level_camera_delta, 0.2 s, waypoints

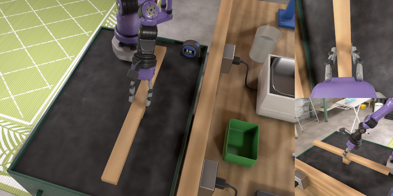R -26 645 491, -12 91 -41, -96 0 29, 39. Camera 720, 0 79 61, 100 1 0

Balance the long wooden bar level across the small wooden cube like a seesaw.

R493506502500500500490
